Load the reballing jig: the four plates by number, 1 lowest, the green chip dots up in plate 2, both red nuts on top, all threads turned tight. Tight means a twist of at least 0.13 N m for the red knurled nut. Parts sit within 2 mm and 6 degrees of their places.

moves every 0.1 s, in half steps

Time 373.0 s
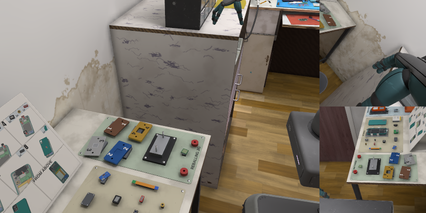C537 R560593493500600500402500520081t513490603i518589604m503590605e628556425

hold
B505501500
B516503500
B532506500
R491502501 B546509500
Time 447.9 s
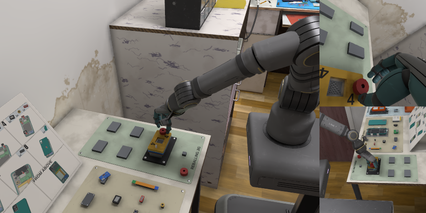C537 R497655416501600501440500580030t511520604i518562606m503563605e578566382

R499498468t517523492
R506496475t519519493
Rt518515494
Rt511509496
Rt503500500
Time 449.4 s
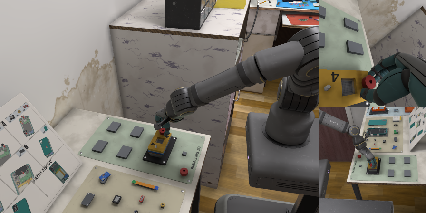C537 R497654411500600500461500592019t513530603i518562605m504561606e578569376

R498500497500566500500t503523489i499480494
R499500498499566498500t504522489i499480494m500486495
R499498498499566498500m501485495
R499498498499568498500
R501498497500568500500t508522489i498482495
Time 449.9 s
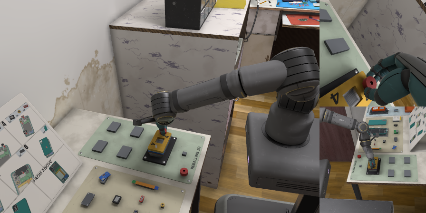C537 R496654411500600500507500600016t508532602i519559605m504561606e569578372

R501500497500568500500
R499500498500568500500t511522489i497483495m500484494
R501500497499556498500
R501500497497536499500
Rt513523488
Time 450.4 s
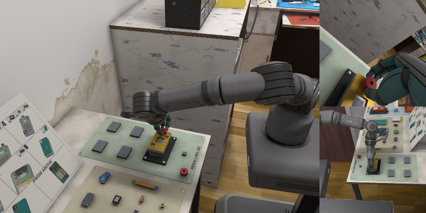C537 R495654411500600501547499588016t507532602i520559605m505562606e560586373

hold
hold
Rt508512496i498491498m499491498
Rt499500500i500499500m500499500
Rt500499500i500501500m500501500
R504496495t500498500i500501500m500501500
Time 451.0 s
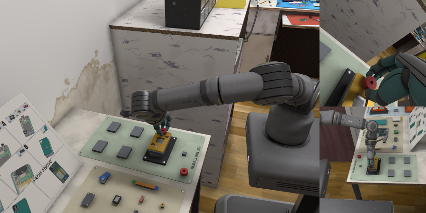C537 R495654411500600500549500587019t506531602i521561605m505564607e559586373

R508482490t501498500i499501500m500501500
R514468480500498500500t501497500i499502499m500501499
R526468454500486500500t502489501i498504499m499503498
R540474425500472500500t504488502i496502500
R551488405500462500500i498502500m499500499
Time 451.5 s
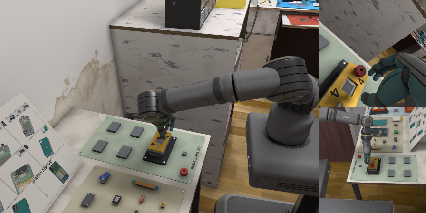C537 R499650404499600500543500590032t509522603i519566605m505567605e565582371

R556496395499460498500t503494501i499499500m499497500
R560500393501460497500i500496500m499496500
R557506396501460497500t502498500
R546528417500458500500m500498500
R531550442500458500500
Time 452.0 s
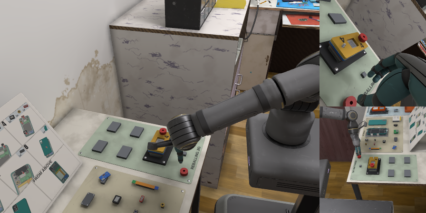C537 R511652381500600500511500599035t513516604i518563605m503563605e582576366

R517556469500458500500
R506548487499460498500
R502528499499472498500
hold
R499504503
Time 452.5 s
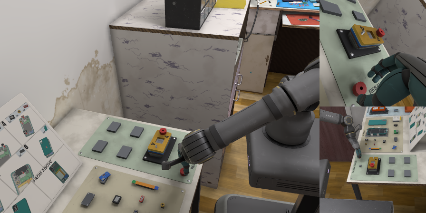C537 R513659378501600500489500599035t513516604i518563605m504563605e586576365

hold
hold
R499508503
R499518503
R499524503
R498524501499500503500
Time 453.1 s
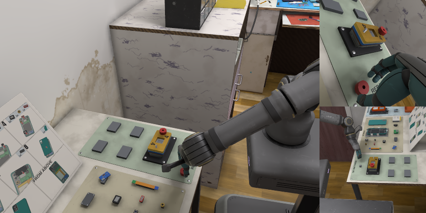C537 R513662378501600500489500599035t513516604i518563605m504563605e586577364

R498520501
R498514501
R498508501
hold
hold
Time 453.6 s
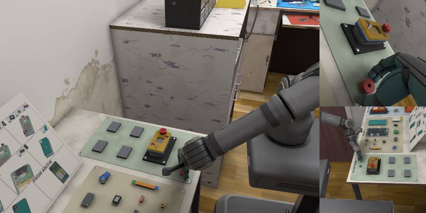C537 R512665378499600500489500599035t513516604i518563605m504563605e585578363

hold
Rt500505500i499495500m500495500
Rt500510500i499489500m500489500
Rt500503500i500498500m500499500
Rt500507499i500496499m500498499
Rt500498500i500499500m500496500
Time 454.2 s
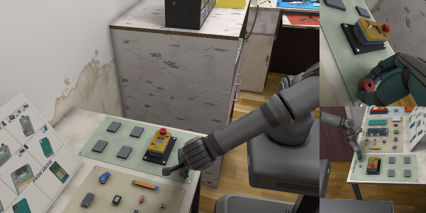C537 R512665378499600500489500599022t513523604i518557605m504558605e585578363

Rt500502500i500496500m500497500
Rt500505499i500494499m500498500
Ri500496499
R499492503i500496499m500499499
R499480503t501506499m500498499
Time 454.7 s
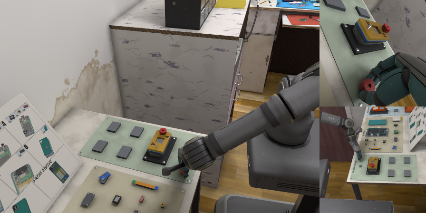C537 R512664378499600500489500599019t512523604i518555605m504555605e585578363

R499462503499492498500t501507499i500495499
R498442504499480498500i499494499
R484432516500470500500t501508498m500497499
R460432538500466500500t501509498i499493498m500497500
R437450558500464500500i500493498
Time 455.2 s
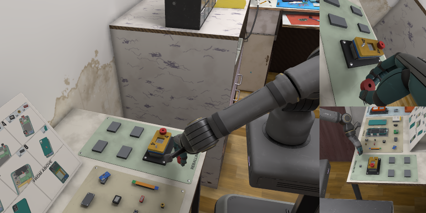C537 R509652381500600500473500596018t513523604i517555606m503554605e588572369

R420474573500464500500
R418492574500462500500
R426502567500462500500t501511497i500492498m500497499
R441502554500464500500t502512497m500496499
R458502539501470502500
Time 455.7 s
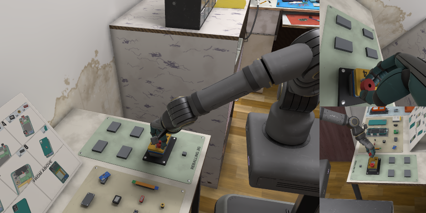C537 R493651395501600500448501585018t513524604i518554606m503554605e580569375

R475502524501478502500
Ri499491497
R497500507500494500500
hold
hold
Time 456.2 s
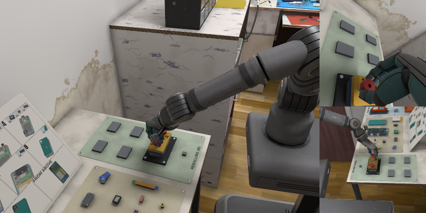C537 R491651397500600500441500581017t513524604i518554605m503553605e579568377

hold
R498500501
R497502499502500499500
R497504499
R500506500
R501508502
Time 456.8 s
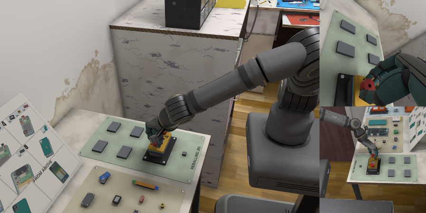C537 R491652397501600501441500581017t513524604i518554605m503553605e578569377

R501510502
R499510503
R499508503
hold
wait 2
R496500509498500501500t500506498i499496499m500498499
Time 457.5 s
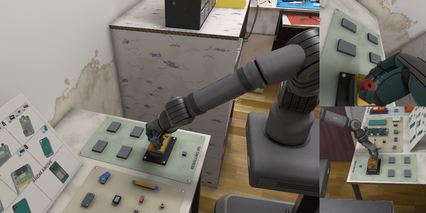C537 R491654397501600501441499581017t513523604i518554605m503553605e578570376

R490500515497500502500t499500500i500499500m500499500
R474502515t500499500i500501500m500501500
R459502513i500503500m500503500
R455502518t501503499i500504500m500504500
R463502529t501505499i500504500m500504500
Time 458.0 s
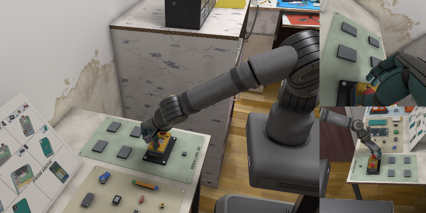C537 R486654398500600500441500581028t514515605i518556605m503555605e573571377

R486500539t499501499i500506500m500508500
R508500542t498500499m500506500
R529500537
R542500524t494498500
R543500502i500501500
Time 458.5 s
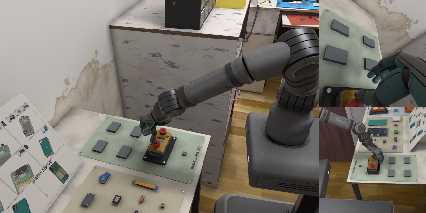C537 R487654406500600500442500581027t516522603i518562605m503562605e573569379

R533500481t494492501
R511500468t497492501
R492500463t499493501
R472500468t500494501
R459500478t504496500
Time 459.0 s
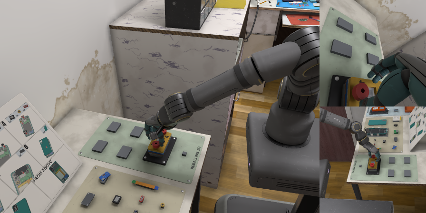C537 R490654400500600500441500581038t506511604i518562605m503562605e576569377

R458500499t507500500
R466500520t508505500
R486500536t506508500
R507500543t503510500
R529500537t500510500
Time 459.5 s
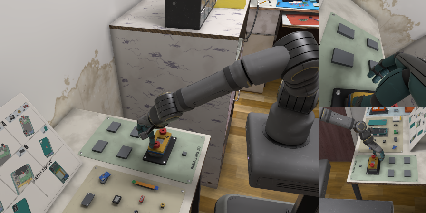C537 R484654402500600500441500581039t519510605i518562605m503562605e572571378

R541500527t495509500
R544502507t493504500
R536502486t491497501
R513502467t492493501
R493502460t494491501
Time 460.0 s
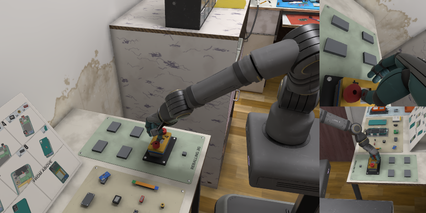C537 R491654404500600500441500581026t512524604i518562605m503562605e577568378

R471502466t497490501
R459500478t503491501
R456500496t509495501
R465500519t512502501
R485500537t510508500
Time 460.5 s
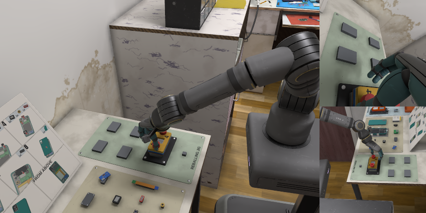C537 R485654399500600500441500581044t510505605i518562605m503562605e572572377

R508500544t506511500
R527500538t501511499
R541500527t496509499e527484503
R544502507t491505499
R536500486t490498501
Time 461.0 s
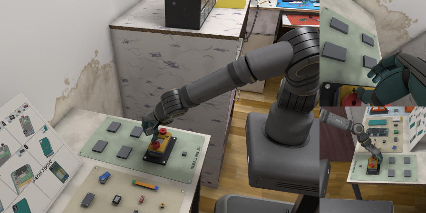C537 R488654406500600500442500581027t521523603i518562605m503562605e575569378

R513502467t492494501
R491502461t495492502
R471502466t498491501
R460500475t503491502
R454500490t509494502
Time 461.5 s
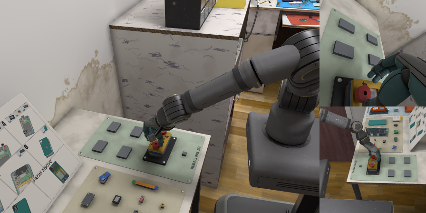C537 R488654399500600500441500581039t502511603i518562605m503562605e575571376

R459500510t512502501
R477500528t511507501
R495500538t507509500
R515500537t504509500
R530500535t500508499
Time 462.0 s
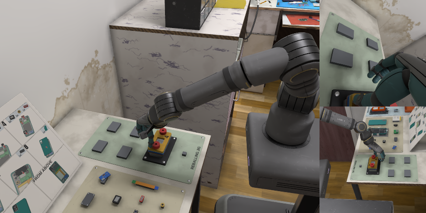C537 R484654403500600500441500581036t519514605i518562605m503562605e571572377

R540502525t497505499
R542502512t494501500
R534502491t493497500
R521500476t494495501
R501500467t496494500
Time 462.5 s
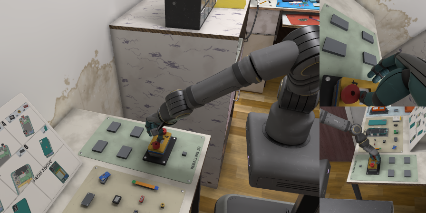C537 R491654404500600500441500581029t513521604i518562605m503562605e577569378

R484500465t498494501
R469500467t500493501
R459500473t504491501
R457500486t510491502
R460500498t517493502
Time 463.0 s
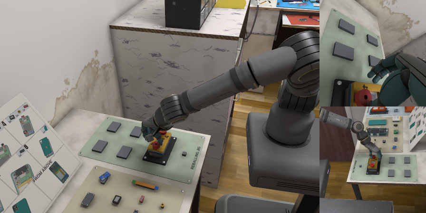C537 R487655400501600500441500581038t495511602i518562605m503562605e573572376

R469498514t523500503
R483498526t528508503
R499498531t532514503
R512498532t532519502
R520500523t531524500
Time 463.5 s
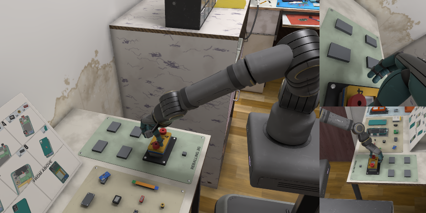C537 R487654404500600500440500580051t505498603i518562605m503562605e573570378

R526500513t527528497
R521500497t521531496
R510500482t515531495
R493500472t512530494
R478498467t510526494
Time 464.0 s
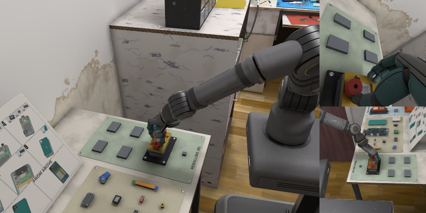C537 R492655403500600500440500580036t519513604i518562605m503562605e577569378

R476498463t510523494
R481498460t511521494
R496498465
R507496473t517516495
R510496485t516512496
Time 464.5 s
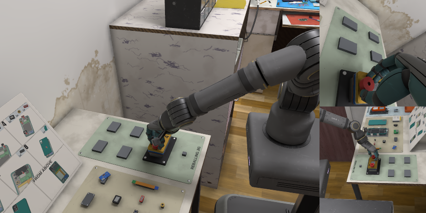C537 R492655397500600500441500581023t514526603i518562605m503562605e578570375

Rt514507497
Rt501497501
Rt491487504i500498500
Rt488485505
Rt488495503i500499500m500497500
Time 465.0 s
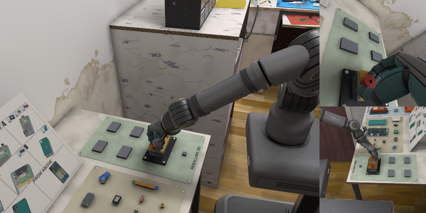C537 R493654395500600500441500581027t520523603i518564606m503562605e579570375

Rt493501501m500492500
Rt496505500m500490500
Rt499503500m500499500
Rt500507498i499494499m501498498
R502500499t501516494i499487497m501494497
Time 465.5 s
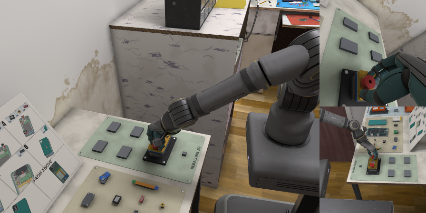C537 R493654395500600500441500581024t513526604i518564606m503560606e579570375

Rt503525489i499480495m501490496
Rt503523489i499479494m500489496
R502498499500504500500i499478494m500488496
R501498497500520500500
R499498498500542500500
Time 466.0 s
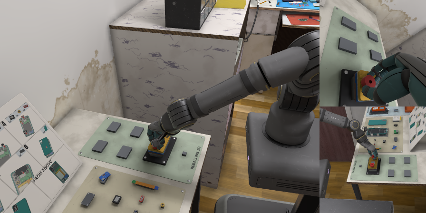C537 R492654395500600500446500584016t513531603i518561605m503558605e579570375

R498500497499558498500t502522489
R498500497499564498500
R498500497499566498500
R499500498500566500500
R498498497500568500500t509522489
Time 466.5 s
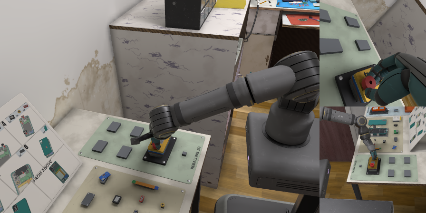C537 R491654395500600500489500599015t507532602i519560605m503559605e572579369

R498498497500568500500
R498498497499568498500
R498500497497566499500t512522489
R496500498497566499500
R496500498498564501500
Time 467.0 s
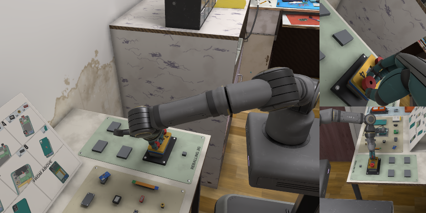C537 R490654395500600500536500593015t507532602i519560605m503559605e561588370

R499498498500546500500t514522489m501487495
hold
R500498496499510498500t516523489
hold
Rt517523488
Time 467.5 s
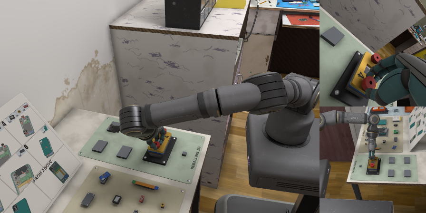C537 R490654395500600501549499587015t506532602i519559605m504560606e556591372

hold
R500500496498502501500t513518492i498486495m499490496
Rt505506498i499495499m500496499
Rt499500500i500501500m500501500
Rt500498500
R501496497t501497500i499501500m500501500
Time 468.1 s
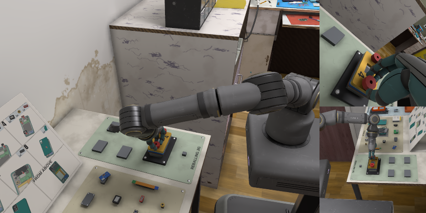C537 R490654395500600500549500587018t505532602i520561605m504562606e556591372

R502480499t501497500i499501500m500501500
R503458498t501492501i499505500m500504500
R506432499t503483502i499511500m500510499
R510418501t504481502i498513499m500510499
R513422502t504485501i498506499m500505499
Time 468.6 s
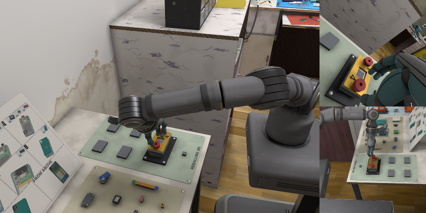C537 R491645394500600500550500587043t509516604i519572606m504572605e558587373

R514436501t503492501i499499500m499499500
R512460500i499496500
Rt502499500
hold
hold
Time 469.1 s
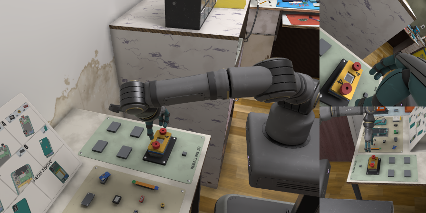C537 R493637394500600500550500587050t512509604i518571605m503571605e560584374

hold
Rt500499500
hold
hold
hold
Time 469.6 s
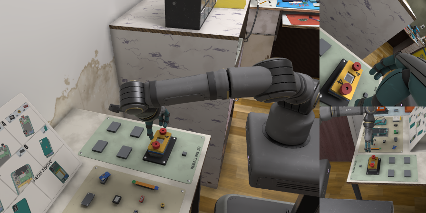C537 R493637394500600500550500587050t513508604i518571605m503571605e560584374

hold
hold
hold
hold
hold
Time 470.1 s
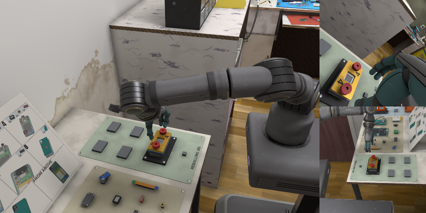C537 R493637394500600500550500587050t513508604i518571605m503571605e560584374

done
